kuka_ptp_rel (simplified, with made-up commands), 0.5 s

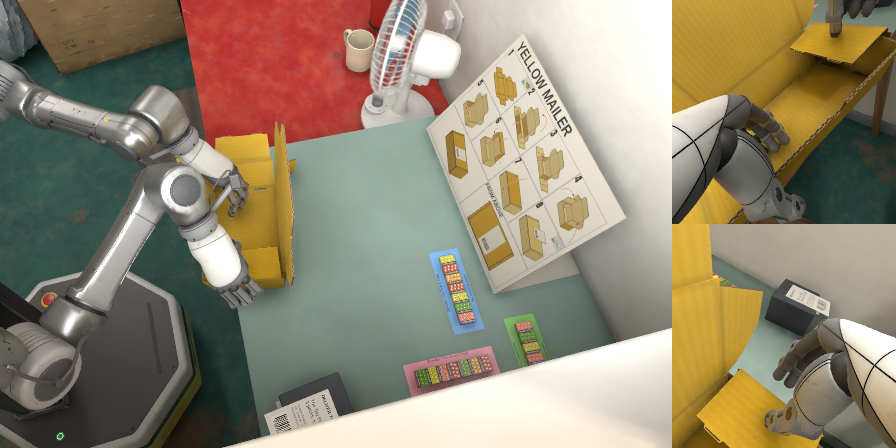R joints 9 5 -42 100 -29 -114 123, 492 -157 869, 24 3 -97, 9 -100 0, 34, tips 14 20 135, 25 71 135, 7 71 135, -11 71 131. L joints 2 14 -38 108 16 -67 15, 460 56 803, -16 -13 -98, -86 50 7, 63, tips 12 -11 134, 25 -91 135, 6 -89 135, -11 -92 132. Torso joints 865. Base. Camera 499 -553 1823, 17 43 -89, 96 -29 4

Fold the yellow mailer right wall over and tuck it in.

R: PTP_REL {A1 -0.38, A2 -0.04, A3 0.06, A4 -1.56, A5 0.11, A6 1.65, A7 0.80}
R: GRIP(17.4)
R: SET_thumb({thumb_x 1.1, thumb_y 5.8, thumb_z -0.9})
L: PTP_REL {A1 0.10, A2 -0.02, A3 0.02, A4 -0.07, A5 0.06, A6 -0.08, A7 0.01}
L: GRIP(72.4)
L: SET_middle({middle_x 0.7, middle_y -2.4, middle_z -0.1})
